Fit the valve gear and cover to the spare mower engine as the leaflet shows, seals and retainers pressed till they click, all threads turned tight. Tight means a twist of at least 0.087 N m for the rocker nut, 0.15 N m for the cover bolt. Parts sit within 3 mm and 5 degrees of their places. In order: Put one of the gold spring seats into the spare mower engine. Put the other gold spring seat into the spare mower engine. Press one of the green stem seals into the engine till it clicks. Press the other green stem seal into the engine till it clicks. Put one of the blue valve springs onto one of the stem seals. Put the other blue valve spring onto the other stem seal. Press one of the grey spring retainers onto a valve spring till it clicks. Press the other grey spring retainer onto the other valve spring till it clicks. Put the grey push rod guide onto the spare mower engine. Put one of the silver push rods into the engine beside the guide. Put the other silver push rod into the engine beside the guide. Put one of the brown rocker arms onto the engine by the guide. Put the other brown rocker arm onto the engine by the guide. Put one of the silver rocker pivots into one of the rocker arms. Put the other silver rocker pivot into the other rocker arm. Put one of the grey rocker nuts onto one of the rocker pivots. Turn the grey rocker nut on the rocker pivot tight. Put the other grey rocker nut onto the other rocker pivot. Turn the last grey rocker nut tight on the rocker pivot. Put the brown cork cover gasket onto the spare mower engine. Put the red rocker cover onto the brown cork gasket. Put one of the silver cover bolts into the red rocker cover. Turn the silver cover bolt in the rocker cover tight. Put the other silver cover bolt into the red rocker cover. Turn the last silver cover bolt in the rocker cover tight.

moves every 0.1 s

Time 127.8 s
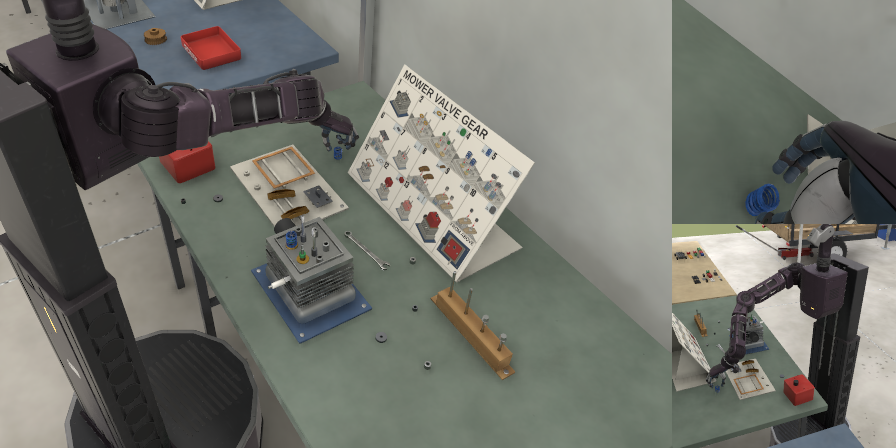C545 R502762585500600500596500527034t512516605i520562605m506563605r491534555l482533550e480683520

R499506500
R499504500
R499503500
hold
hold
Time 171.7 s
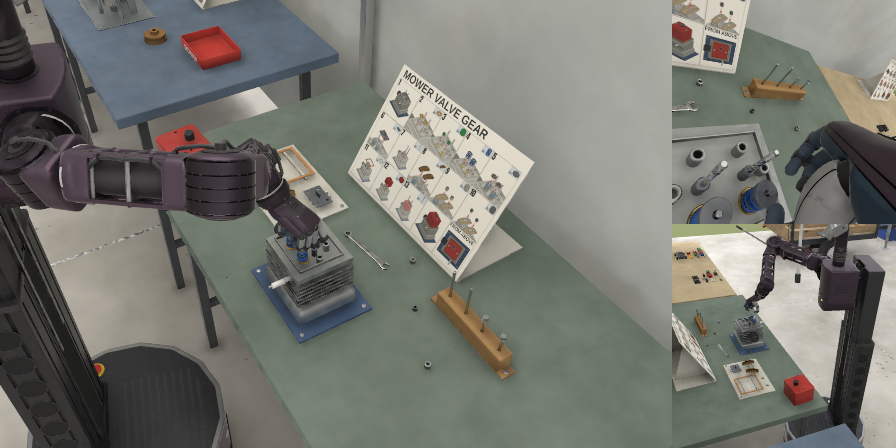C545 R485726465494600504593507464017t514519590i514560592m505537562r491534555l482532550e462645415

hold
hold
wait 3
Rt500500501i500501502m500500501
Rt500495507i500507508m499501510
Rt500485513i501517513m499508527
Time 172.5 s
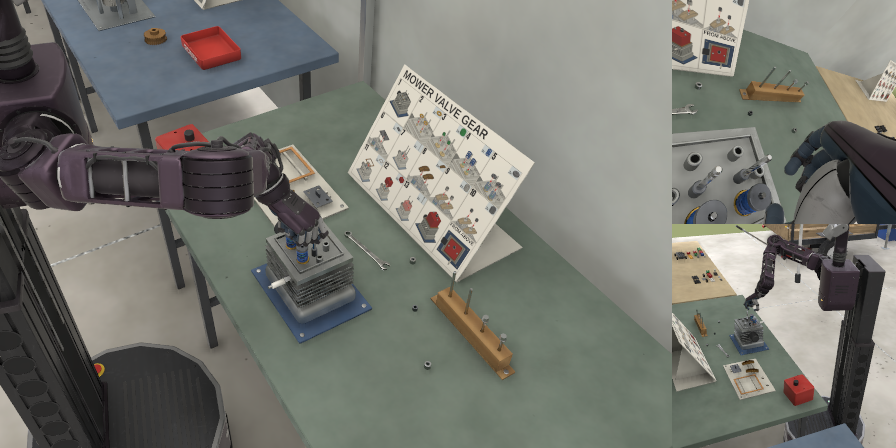C545 R485724465494600504593507464018t514519591i514561593m505537563r491534555l482532550e462644414

Rt501476512i504524510m499532539
Rt501476506i506520504m501550532
Rt498485501i503508501m501539516
Rt498493499i503504499m501524502
Rm500510499
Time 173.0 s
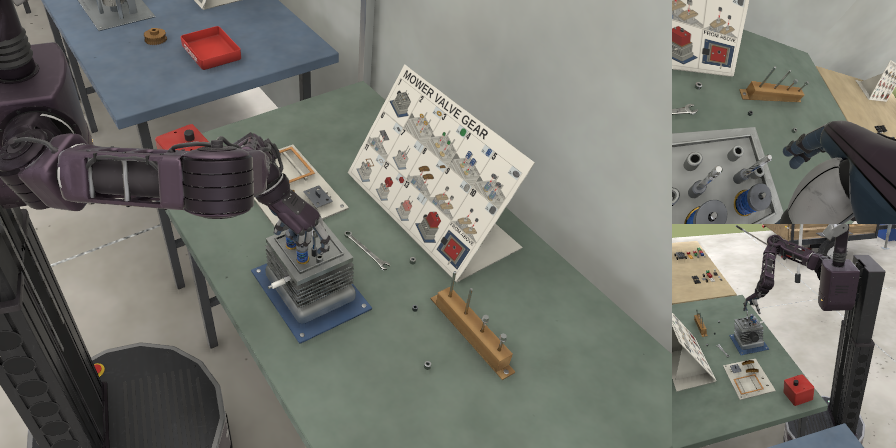C545 R485724465494600504593507464081t513491604i518587605m505584606r491534555l482532550e462644414

hold
Rm500503500
R499493501t500511501i500489500m500488500e498493500
R499482502e495481502
R500469505t500514501m500488500e492471503
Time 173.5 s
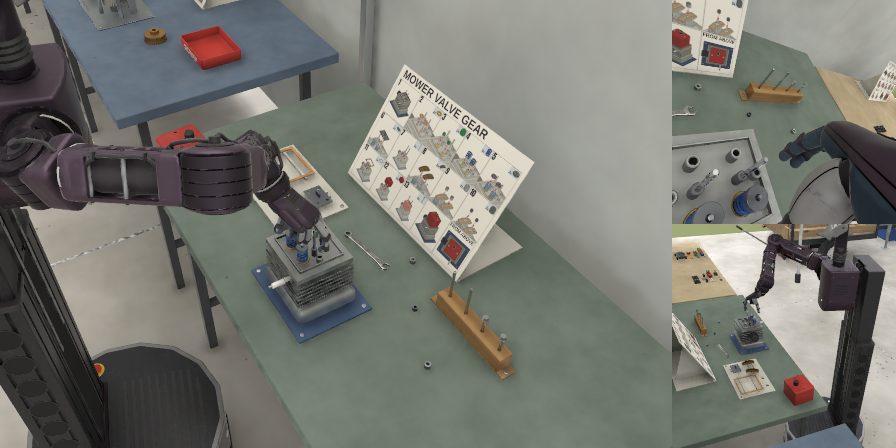C545 R485721465494600504593507464069t513498605i520577606m505580605r491534555l482532550e461641414

R500458509t500512500i500491499m500488500e489462506
R501455518t500512500i500488500m500488500e489461515
R502459530499500499500t500512500i500488500m500488500e491462530
R504473542t500511500i500488500m500488500e496471544
R505491551t500510500i500489500m500489500e503487553
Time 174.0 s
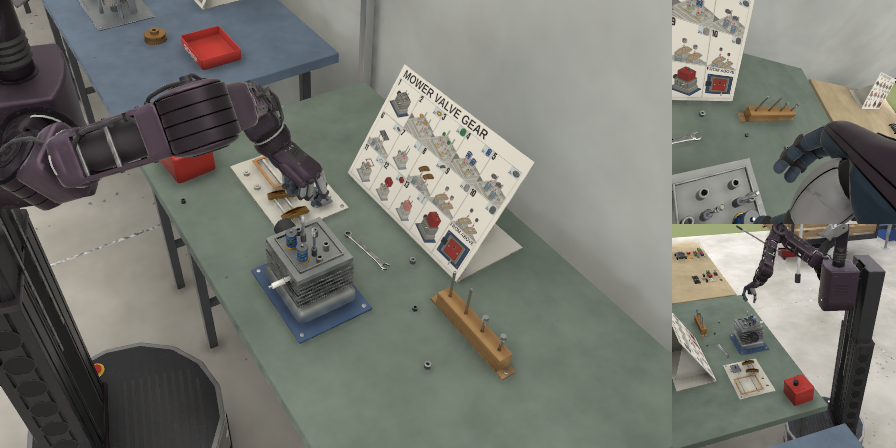C545 R486703474495600503593506464039t513513605i520564605m505564605r491534555l482532550e457623425

R505509554500500499500t500509500i500495500m500495500
R505521553500500499500t500503500i500496500m500496500
R505526548500497498500t500501500i500499500m500499500
R504527542500490498500t500506498i500495499m500495499r500500499l500501499
R503529540500483498500t500501500i500499500m500499500r501500500l500501500
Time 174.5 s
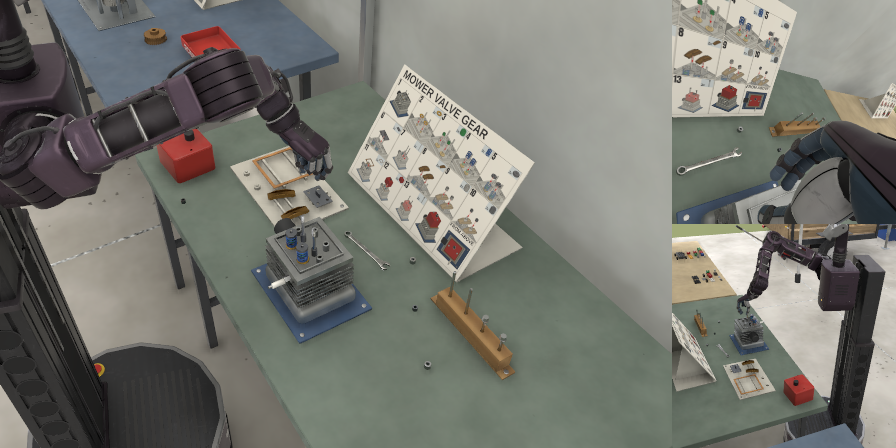C545 R489711500496600502595505468020t513523604i520554605m505555605r491534555l482533550e461630449

R503533540500478498500t500509498i500496499m500496499r500500499l500500499e509536521
R504536541500476498500t500499500i500502500m500501500r500500501l500500501e510544516
R504539541500475498500t500499500e509550513
R504541541500474498500e507557510
R503542540501474498500t500498501e504560509
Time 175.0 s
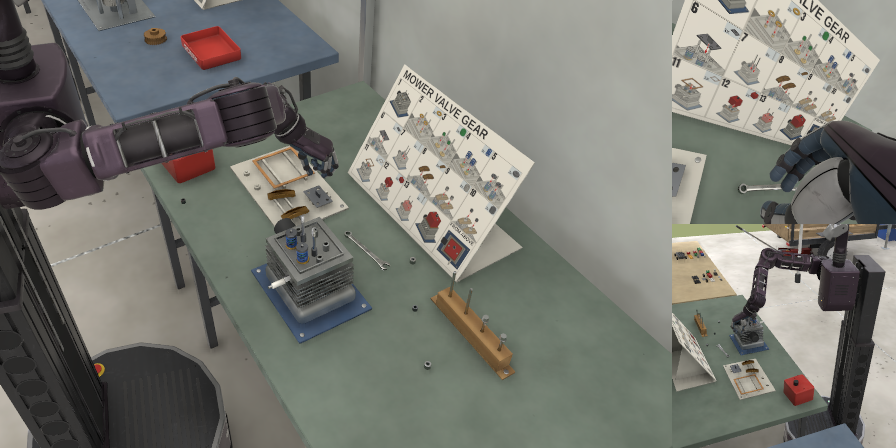C545 R491729520497600500600503507017t513525604i520555605m505554605r492534556l482533550e465652459

R504543537501474498500
R504544536501474498500e494548516
R503540531501477498500e491539516
R502535525501481498500e490536512
R501528518501486498500e491532510
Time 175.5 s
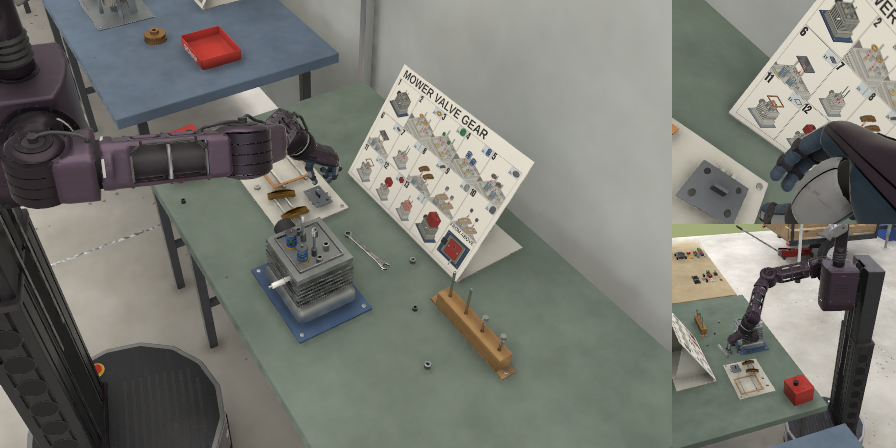C545 R492748537499600500589501545019t513524605i520555605m505554605r492534556l482533550e462673466

R501523512e491531505
R501515506e493522502
R500507502
hold
hold
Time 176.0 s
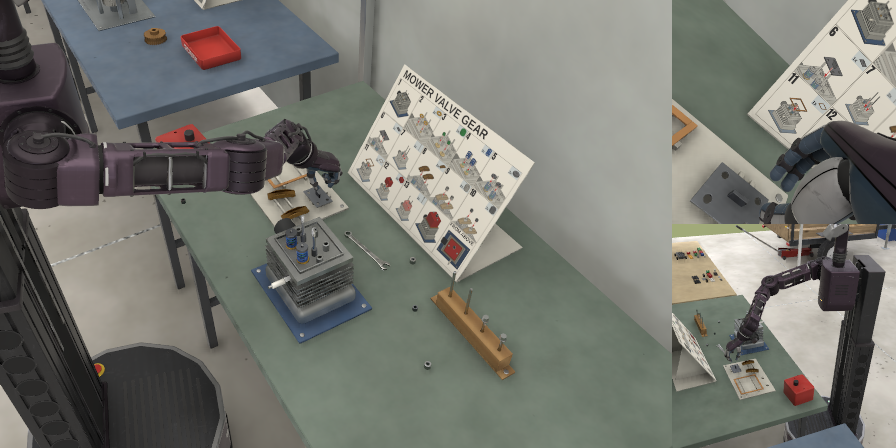C545 R493755540500600500586500550019t513524605i520555605m505554605r492534556l482533550e459682468

hold
hold
R499500499
hold
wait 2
R495507506e494510503
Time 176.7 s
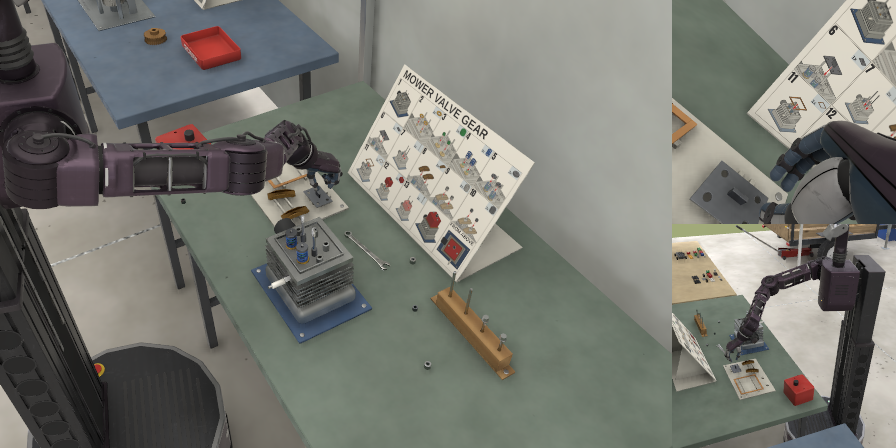C545 R493755540500600500586500550019t513524605i520555605m505554605r492534556l482533550e459682468

R491514510500499500500e490519509
R490517510e489520509
R494515505e492516507
R497512502e493513504
R499509501e494511502
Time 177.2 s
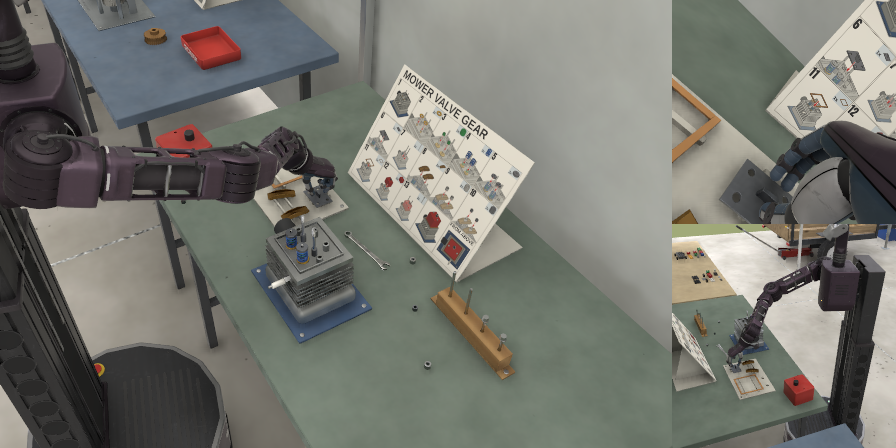C545 R490762543500600500586500551019t513524605i520555605m505554605r492534556l482533550e455690471

R499506501500500500500e495509501
R498504501e496508500
R499502500
hold
hold
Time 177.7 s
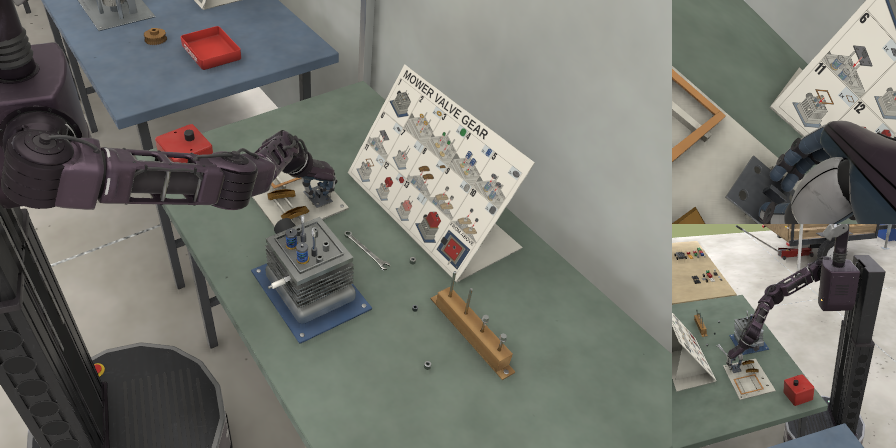C545 R490764543500600500586500551019t513524605i520555605m505554605r492534556l482533550e453693471

Rt500506500i500497501m500496501
Rm500496500
Ri500495500m500495500
Rt500506500i500493500m500494500
Rt499506500i500494500
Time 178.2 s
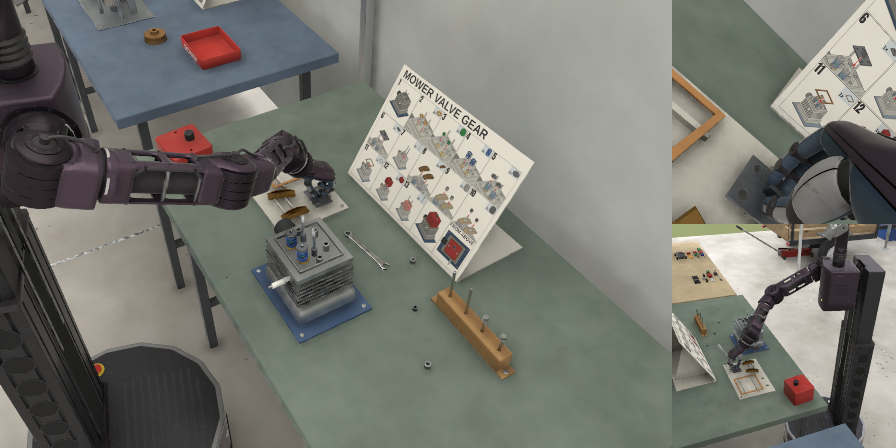C545 R490764543500600500586500551007t513530605i520549606m505548606r492534556l482533550e453693471

Rt500506500i500494500m500495500
Rt500505499i500495499m500498499
R499499500t500506497m500497498r500500499l501500499
R499497500t501511495i499495497m500495497r500500497l501500498e501502498
R499494500t501513495i498495497m500494497e501502496
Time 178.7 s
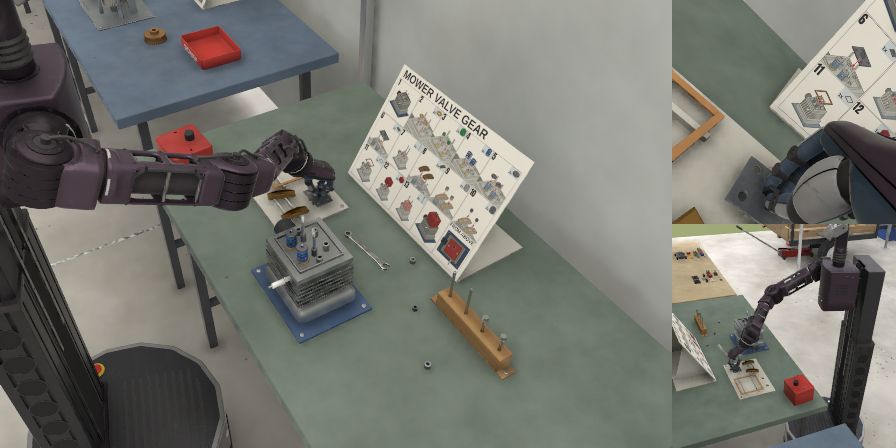C545 R490763543500600500586500551000t513533604i520545605m505546605r492534554l482533549e453693471

R499491500l501500498e502502497
R499488500r500500498l500500498e503500496
R499487500i499494498r500500498e503499495
R499490501r500500498l500500498
hold
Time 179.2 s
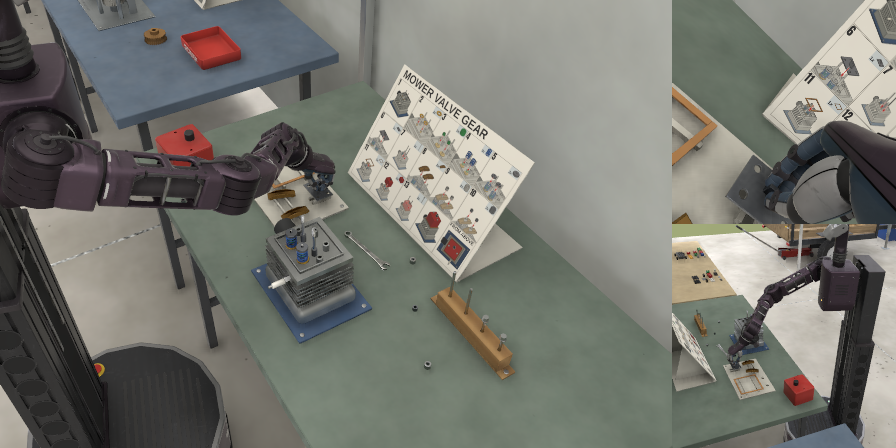C545 R490759543500600500586500551000t513533604i520546605m506546605r492534552l482533547e454693468

Rr500500498l500501498
R499499500
hold
R499494496r500501498l500501498
R499486489
R499476479
